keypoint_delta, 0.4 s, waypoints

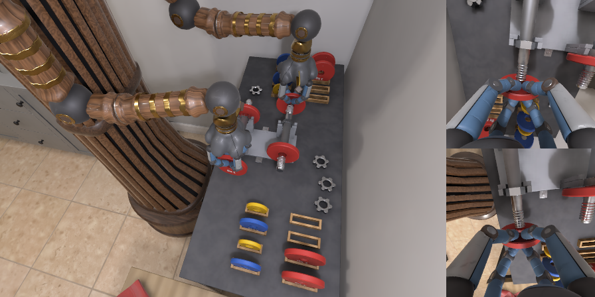R -40 704 411, 0 100 1, 40 0 -92, 16, tips 0 -19 176, 18 -3 176, -3 17 175, -18 3 176. L 194 704 669, 0 100 0, -80 0 -60, 15, tips 0 17 178, 15 5 176, -3 -17 178, -18 -5 177. Base. Camera 1621, -8 84 54, 100 9 0

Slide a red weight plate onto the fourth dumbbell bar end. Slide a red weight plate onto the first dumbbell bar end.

R507498530506500486495500515t498517489i484516490m513479486r519482488 L491496468511501509487501491t498481488i482481488m511529480r522519485 B500500500
